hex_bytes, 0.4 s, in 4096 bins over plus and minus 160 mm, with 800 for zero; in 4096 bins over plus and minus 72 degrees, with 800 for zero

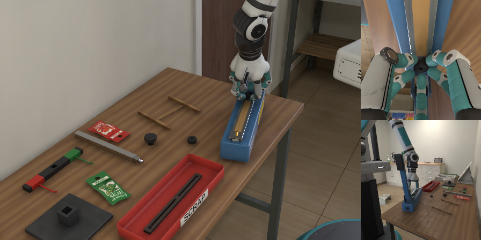R 187 638 1126, 9 95 29, -33 -25 91, 25, tips 0 -22 145, 23 -4 145, 13 15 144, -10 16 143, -21 -3 144. Base. Camera 731, -1 54 84, 100 3 0

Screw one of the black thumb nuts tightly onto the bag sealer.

7FF8018078037FE2DFC798007DC80D81A7DC80D8148378187D382E8267D57B881F800800800
